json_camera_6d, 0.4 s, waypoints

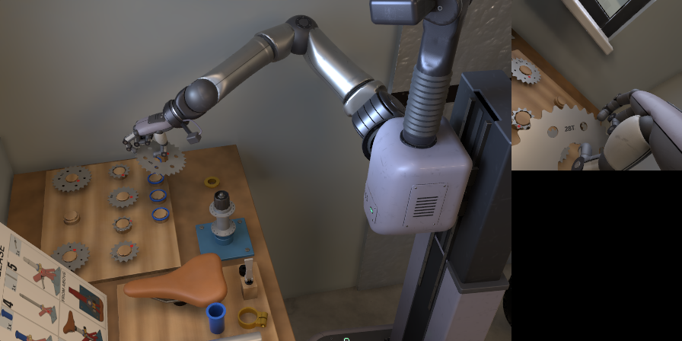R -253 -35 1361, -25 75 61, -97 -17 -19, 23, tips 13 15 92, 14 62 92, 5 38 53, -8 36 47. Base. Camera 1044, -1 -76 -65
{"arm": {"position": [-0.253, -0.035, 1.361], "rotation": [0.040, 0.637, -0.769, -0.968, -0.165, -0.187], "gripper": 0.023, "thumb": [0.013, 0.015, 0.092], "index": [0.014, 0.062, 0.092], "middle": [0.005, 0.038, 0.053], "ring": [-0.008, 0.036, 0.047]}, "base": [0.000, 0.000, 0.000]}

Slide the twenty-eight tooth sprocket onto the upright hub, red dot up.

{"arm": {"position": [-0.256, -0.034, 1.362], "rotation": [0.039, 0.638, -0.769, -0.970, -0.162, -0.184], "gripper": 0.007, "thumb": [0.014, 0.030, 0.087], "index": [0.016, 0.048, 0.086], "middle": [0.005, 0.038, 0.053], "ring": [-0.008, 0.036, 0.047]}, "base": [-0.011, 0.000, 0.000]}
